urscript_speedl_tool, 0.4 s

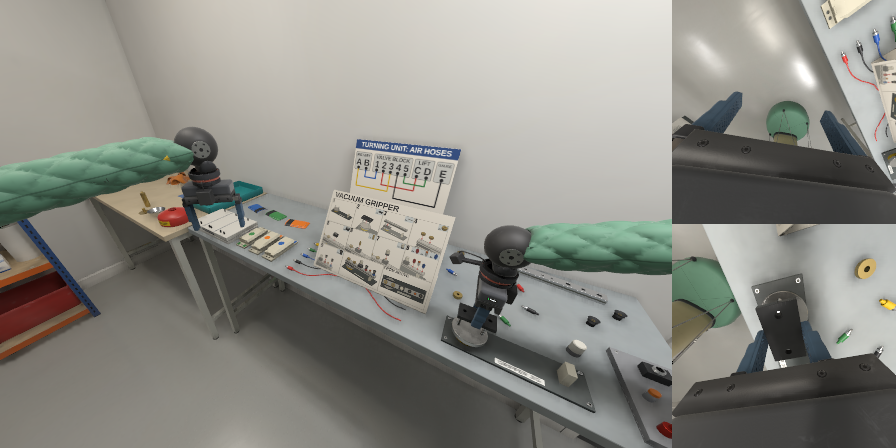R 355 477 373, 0 100 0, 53 0 85, 47. L -328 313 547, 0 100 0, 99 0 16, 110. Base. Camera 573, 0 50 87, 100 0 0

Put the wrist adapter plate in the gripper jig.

speedl(in_tool([0.002, 0.001, 0.014, 0.01, 0.00, 0.02]), a=5) # right
rq_move(169) # right
speedl(in_tool([0.000, 0.000, 0.000, 0.00, 0.00, 0.00]), a=5) # left
rq_move(0) # left
set_base([0.000, 0.000, 0.000])
